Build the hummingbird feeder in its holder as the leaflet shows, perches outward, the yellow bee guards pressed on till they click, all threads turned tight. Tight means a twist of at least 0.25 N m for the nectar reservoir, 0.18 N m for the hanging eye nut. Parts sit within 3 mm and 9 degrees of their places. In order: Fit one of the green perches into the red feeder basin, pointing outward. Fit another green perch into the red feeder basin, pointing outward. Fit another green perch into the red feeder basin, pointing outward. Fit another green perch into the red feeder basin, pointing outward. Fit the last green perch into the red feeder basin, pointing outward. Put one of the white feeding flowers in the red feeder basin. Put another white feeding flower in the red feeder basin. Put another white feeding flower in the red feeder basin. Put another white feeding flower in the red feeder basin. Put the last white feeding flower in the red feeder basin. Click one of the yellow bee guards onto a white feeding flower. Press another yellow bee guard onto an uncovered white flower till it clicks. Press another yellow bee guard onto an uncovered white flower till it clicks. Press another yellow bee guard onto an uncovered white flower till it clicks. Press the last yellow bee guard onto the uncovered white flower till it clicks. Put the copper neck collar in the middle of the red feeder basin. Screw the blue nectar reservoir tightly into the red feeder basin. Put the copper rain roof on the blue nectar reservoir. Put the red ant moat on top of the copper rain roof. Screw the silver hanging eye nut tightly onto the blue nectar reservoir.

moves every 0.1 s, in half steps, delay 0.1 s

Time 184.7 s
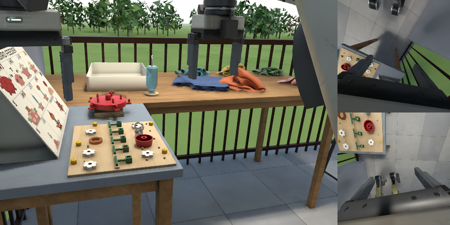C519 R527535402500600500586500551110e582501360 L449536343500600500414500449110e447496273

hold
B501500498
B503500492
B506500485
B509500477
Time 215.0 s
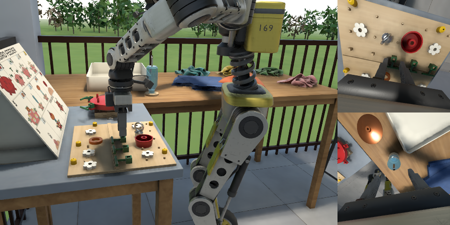C519 R481536580500600500510500600076e533473629 L469586435500600500527500404032e511495388

hold
hold
hold
L500512500
L498524501500502500500
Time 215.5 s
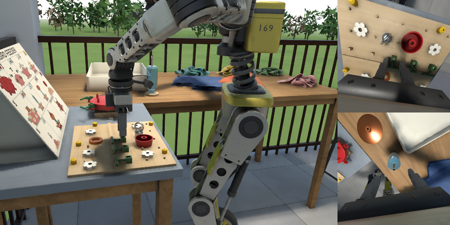C519 R481536580500600500510500600076e533473629 L468586435500600500528500404032e511495388

L500530500
L500526500
L500514500
L501504502
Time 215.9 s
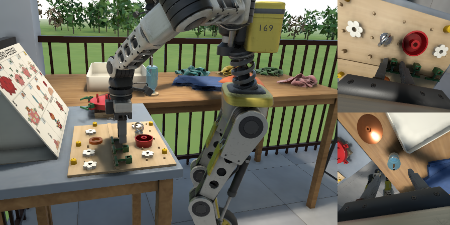C519 R481536580500600500510500600076e533473629 L468592435500600500527500404032e509497390

hold
L500500500500500500468
hold
hold
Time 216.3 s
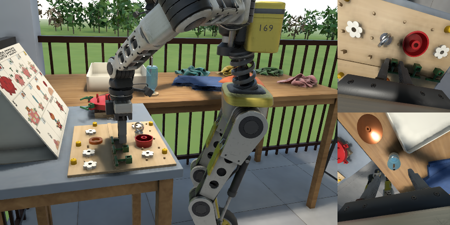C519 R481536580500600500510500600076e533473629 L468592435500600500527500404015e508497390

hold
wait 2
L500476500
L499452503500498500500
L497438514500486500500
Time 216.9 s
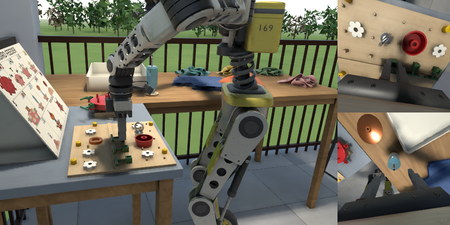C519 R481536580500600500510500600076e533473629 L468588435500600500527500404015e509497389

L494440528499472498500
L488458544499454498500
L484478559500440500500
L482486571500426500500
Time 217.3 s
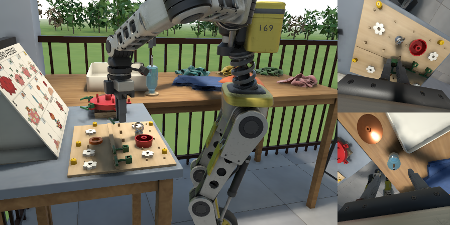C519 R482536580500600500510500600076e533473629 L467578443500600500551499414015e508494390

L479486581500416500500
L478486584500412500500e440492554
L479486585501410502500
L477484585501410502500
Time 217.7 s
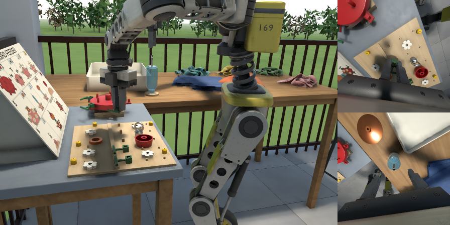C519 R481536580500600500510500600076e533473629 L462575460500600499592499460015e496493400

L478486584500412500500
L481486580500416500500
L483490576501420502500e462496563
L484500563501430502500
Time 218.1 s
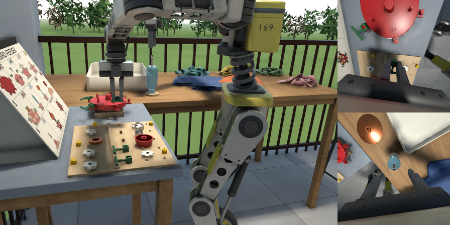C519 R481536580500600500510500600076e533473629 L458572478501600499597500523015e485493413

L486512552501444502500
L492528532502466499500
L495536515500484500500
L499528503
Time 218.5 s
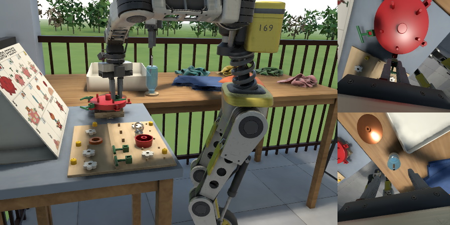C519 R481536580500600500510500600076e533473629 L455576487501600500584500555015e480495424

L500510500
hold
hold
L501502502500498500500
L502506503500496500500
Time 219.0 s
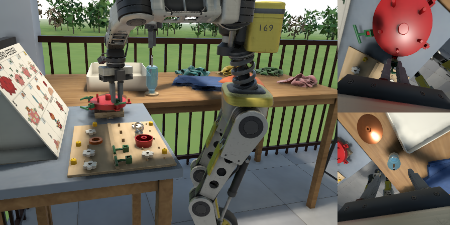C519 R481536580500600500510500600076e533473629 L455578487500600499583500556015e479497425

hold
L501504502
L500510500
L500518500
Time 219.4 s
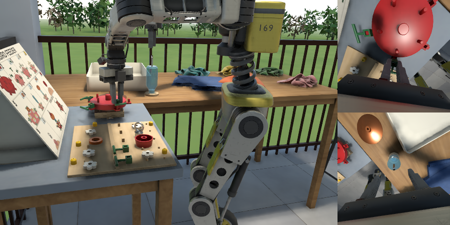C519 R481536580500600500510500600076e533473629 L455579488500600499582500558015e479497425

L500522500
L500520500
L500512500
hold
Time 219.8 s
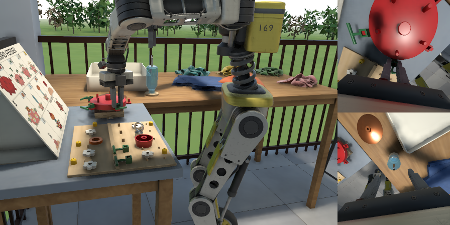C519 R481536580500600500510500600076e533473629 L455583488500600499582500557015e479500426

hold
L500500500500500500514
hold
hold
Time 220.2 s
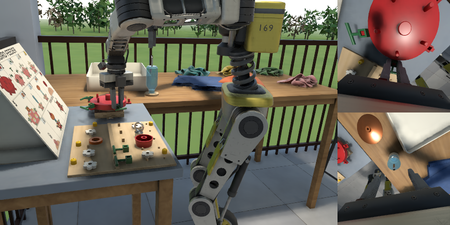C519 R481536580500600500510500600076e533473629 L455584488500600499582500557029e479500426

hold
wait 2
L501474494500498500500
L505452485500494500500
L510448460500482500500
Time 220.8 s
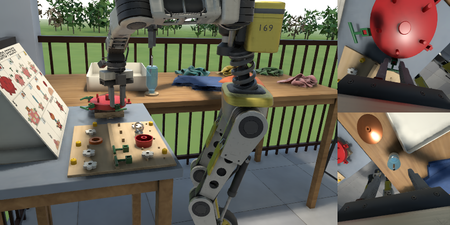C519 R481536580500600500510500600076e533473629 L455580487500600500581500558029e479499425

L517458431500470500503
L523476404500460500500e549476415
L527492389500454500500
L530498382502450499500
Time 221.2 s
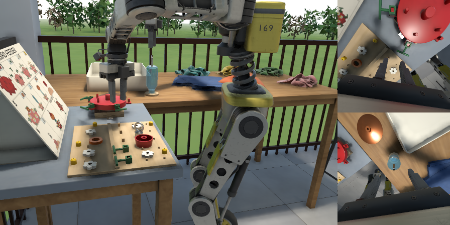C519 R481536580500600500510500600076e533473629 L460573470500600500565501576032e486493412

L531498379499450498500
L532500378499450498500
L531500379500448500500
L531500379500448500500
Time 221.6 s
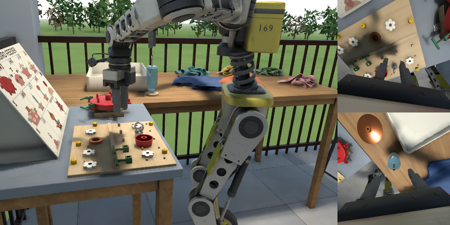C519 R481536580500600500510500600076e534473629 L467572444500600500532500595032e505494392

L531498379499450498500
L531498379499450498500
L528500386497452499500
L524514403497460499500
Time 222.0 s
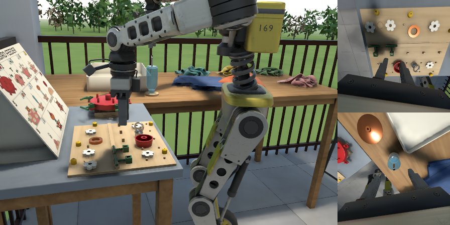C519 R481536580500600500510500600076e534473629 L473572418500600501494500600032e528496381

L519528423500468500500
L512540453500480500500
L506542480
L499528496
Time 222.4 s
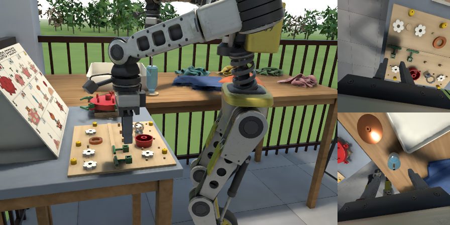C519 R482536580500600500510500600076e534473629 L477578404500600500474500596032e539497379

L500510500
hold
hold
L498514501
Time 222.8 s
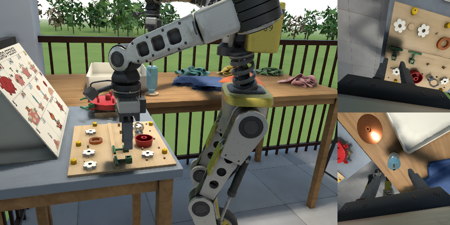C519 R481536580500600500510500600076e533473629 L477581404500600500474500597032e538497379

L500528500500498500500
L503536501
L501538502
L500534500
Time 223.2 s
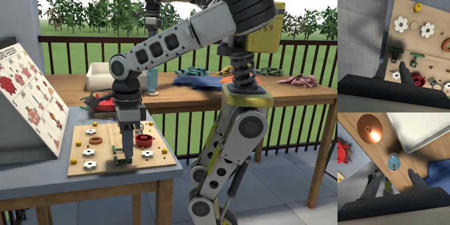C519 R481536580500600500510500600076e533473629 L477587404500600500473500596032e536498379

L500528500
L500516500
hold
hold
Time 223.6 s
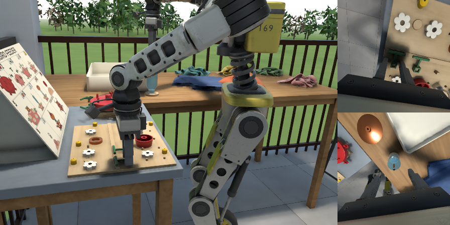C519 R481536580500600500510500600076e533473629 L477592404500600500473500596032e533498380

L500500500500500500468
hold
hold
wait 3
L501476502
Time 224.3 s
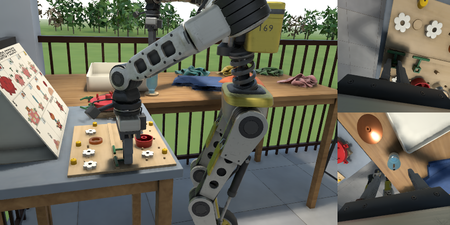C519 R481536580500600500510500600076e533473629 L477592404500600500473500596015e533498380

L499450503500502500500
L495434515500508500500
L491436534500514500500
L484454559500526500500
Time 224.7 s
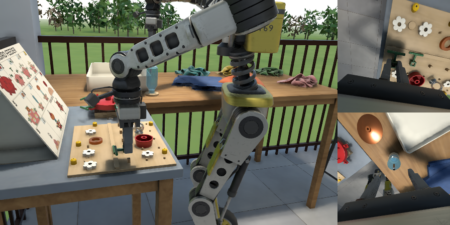C519 R482536580500600500510500600076e533473629 L477583406500600500476500597015e537497379

L476474583500536500500
Re499500498 L472486602499544498500e418490521
L470490611500548500500e404486532
L468490615500550500500
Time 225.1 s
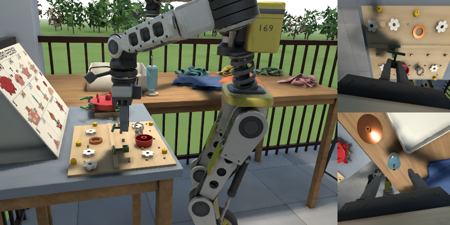C519 R482536580500600500510500600076e533473629 L472576423500600500500500600015e526497381

L469492616502552499500
L469492616502552499500
L469490616503550501500
L469488616501550502500e415492578
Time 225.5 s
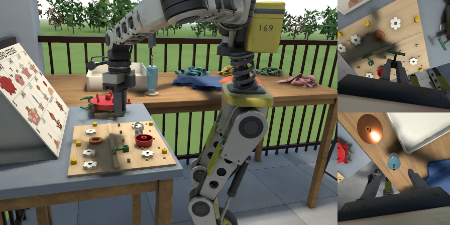C519 R481536580500600500510500600076e533473629 L465574447501600499538500592015e504494393

L469490616500550500500e418490587
L469490616500550500500e427494593
L469490616503552501500e439498593
L468490615501552502500
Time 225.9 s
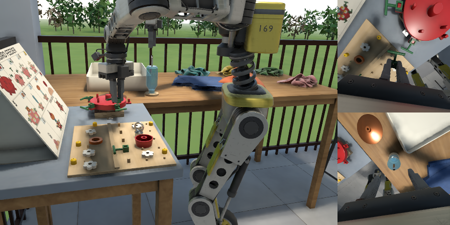C519 R481536580500600500510500600076e534473629 L458572473501600499570500572015e487493411

L468488615501550502500
L469490616500550500500
L469490616500550500500
L471492612501550502500
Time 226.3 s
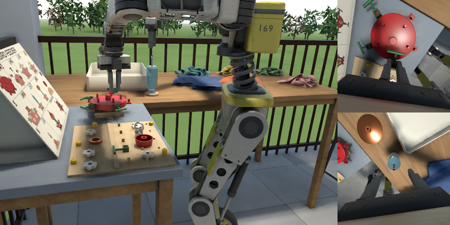C519 R481536580500600500510500600076e533473629 L451569498500600499592500540015e476494434

L471496605501546502500
L474514589501538502500
L480536568501530502500
L486546538501518502500
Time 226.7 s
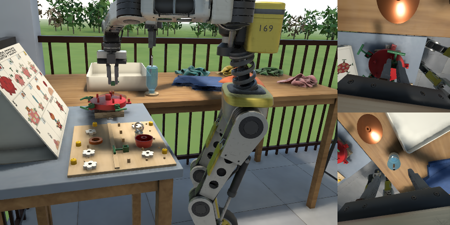C519 R481536580500600500510500600076e533473629 L445569521501600499600499507015e474498457

L494546513
L497530499500502500500
hold
hold
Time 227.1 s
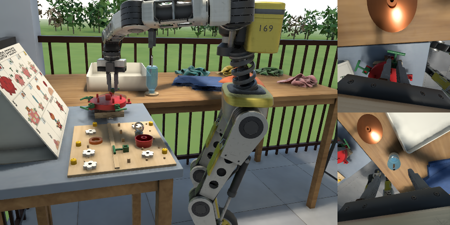C519 R481536580500600500510500600076e534473629 L444578526500600500600500498015e475503464

hold
L501504497
L502508499
L502514499
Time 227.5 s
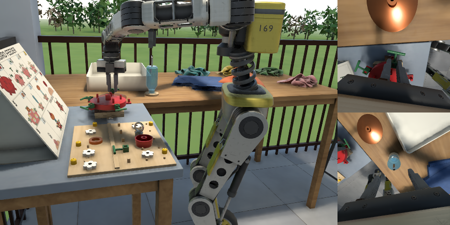C519 R481536580500600500510500600076e534473629 L444579526500600500600500498015e475504464

L502518499
L500522500
L500522500
hold
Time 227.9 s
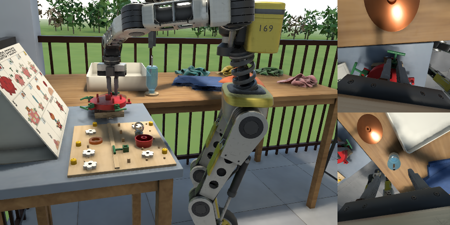C519 R481536580500600500510500600076e534473629 L444583525500600499600500498015e476506465

L500504500501502502500
hold
L500500500500500500500
hold
L500500500500500500514
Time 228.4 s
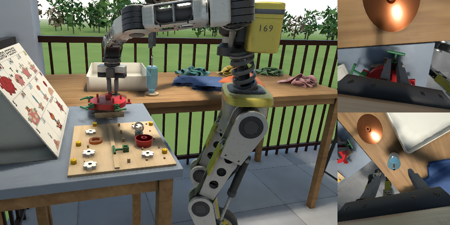C519 R481536580500600500510500600076e534473629 L444583526500600500600500498015e476506465

hold
hold
hold
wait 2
L501476497500498500500
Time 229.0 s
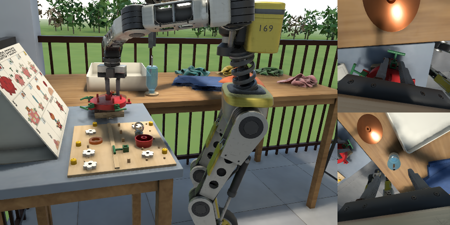C519 R481536580500600500510500600076e534473629 L444583526500600500600500497029e476506465

L502450489500494500500
L509434466500482500500
L516436437499470498503
L524460410500456500500e497458401
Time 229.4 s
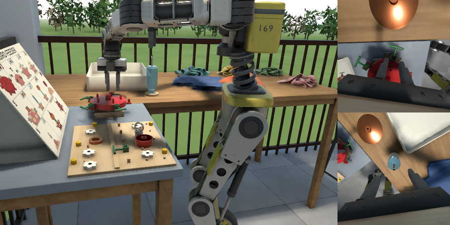C519 R481536580500600500510500600076e534473629 L445575522500600500600500504029e474501459

L530488392500446500500e506472389
Re500500500 L531504384501442497500e518484385
L532510381501440497500
L532512378499440498500
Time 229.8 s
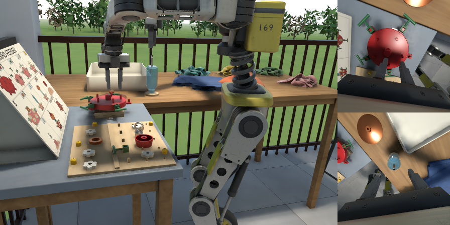C519 R481536580500600500510500600076e533473629 L451570500500600500592500540032e476494436

L532512378499440498500
L532510381499440498500
L532512381499440498500
L532512381500440500500
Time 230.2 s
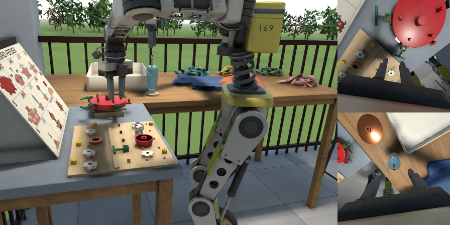C519 R481536580500600500510500600076e534473629 L458572474500600500565500576032e486494412

L532512381500440500500e581500416
L532510381499440498500
L532510381497442499500
L532510385497444499500
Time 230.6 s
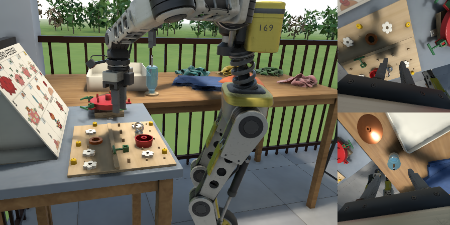C519 R481536580500600500510500600076e533473629 L465574449500600501525499597032e504494393

L530512389499446498500
L527522406500452500500
L519536427500464500500
L510544457499480498500
